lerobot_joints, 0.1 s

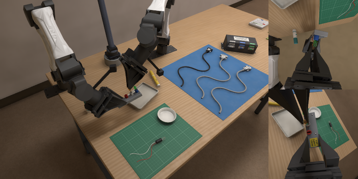R joints 4 -3 130 22 53 106, 390 -137 118, 36 64 -68, 92 -15 36, 33. L joints 46 17 89 29 64 -48, 374 -93 160, 13 -77 -63, 94 -11 33, 9. Camera 846 -346 673, -62 35 -70, 50 86 -1
{"right_j1.pos": 4.4, "right_j2.pos": -3.3, "right_j3.pos": 130.4, "right_j4.pos": 21.8, "right_j5.pos": 52.6, "right_j6.pos": 105.9, "right_grip.pos": 44, "left_j1.pos": 46.3, "left_j2.pos": 16.9, "left_j3.pos": 88.7, "left_j4.pos": 28.8, "left_j5.pos": 64.1, "left_j6.pos": -48.3, "left_grip.pos": 12}

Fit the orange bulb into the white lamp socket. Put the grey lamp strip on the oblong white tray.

{"right_j1.pos": 4.4, "right_j2.pos": -3.3, "right_j3.pos": 130.4, "right_j4.pos": 21.8, "right_j5.pos": 52.6, "right_j6.pos": 105.9, "right_grip.pos": 31, "left_j1.pos": 46.2, "left_j2.pos": 16.9, "left_j3.pos": 89.2, "left_j4.pos": 27.9, "left_j5.pos": 63.8, "left_j6.pos": -48.3, "left_grip.pos": 6}
